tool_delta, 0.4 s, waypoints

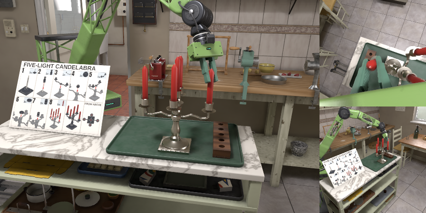R 179 248 921, 19 87 -45, -92 0 -40, 19. Base. Camera 511, 0 34 94, 100 -1 0

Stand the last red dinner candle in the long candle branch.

R498500503500500500495 B500500500
